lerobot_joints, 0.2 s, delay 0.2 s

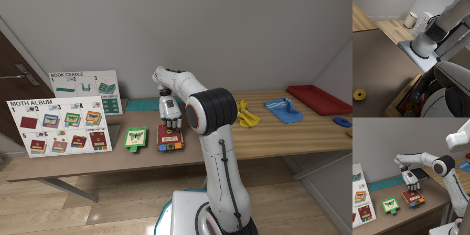R joints -26 29 79 -52 140 130, 496 199 54, 1 0 -100, -92 -39 -1, 7, tips 25 46 154, 26 87 155, 9 62 101, -14 57 90, -30 56 81. Torso joints 304. Base. Camera 23 162 594, 71 4 -70, 6 -100 0
{"j1.pos": -26.2, "j2.pos": 29.0, "j3.pos": 78.6, "j4.pos": -51.7, "j5.pos": 139.5, "j6.pos": 129.7, "grip.pos": 5, "thumb_x.pos": 25.1, "thumb_y.pos": 45.6, "thumb_z.pos": 153.6, "index_x.pos": 25.5, "index_y.pos": 86.8, "index_z.pos": 154.9, "middle_x.pos": 8.7, "middle_y.pos": 61.9, "middle_z.pos": 100.7, "ring_x.pos": -13.6, "ring_y.pos": 56.6, "ring_z.pos": 90.4, "little_x.pos": -29.8, "little_y.pos": 55.6, "little_z.pos": 81.2, "t1.pos": 304.1, "forward.pos": 0.0, "left.pos": 0.0, "turn_left.pos": 0.0}

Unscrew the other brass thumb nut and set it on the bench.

{"j1.pos": -36.6, "j2.pos": 19.9, "j3.pos": 92.1, "j4.pos": -63.6, "j5.pos": 120.7, "j6.pos": 103.8, "grip.pos": 0, "thumb_x.pos": 25.0, "thumb_y.pos": 54.9, "thumb_z.pos": 150.7, "index_x.pos": 26.7, "index_y.pos": 78.9, "index_z.pos": 152.3, "middle_x.pos": 8.8, "middle_y.pos": 61.9, "middle_z.pos": 94.1, "ring_x.pos": -14.0, "ring_y.pos": 57.6, "ring_z.pos": 83.8, "little_x.pos": -29.5, "little_y.pos": 57.5, "little_z.pos": 75.8, "t1.pos": 304.1, "forward.pos": 0.2, "left.pos": 0.1, "turn_left.pos": 0.0}
